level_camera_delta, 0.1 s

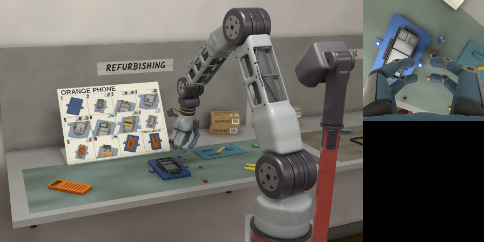R 13 594 1603, -9 99 14, 59 -6 80, 27, tips 18 -23 131, 18 20 131, -18 20 131, -18 -20 131. Base. Camera 661, 0 29 96, 100 -1 0

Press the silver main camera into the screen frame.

R506503505501491499495t500501499i500498499m500498499r500502499 B500500500
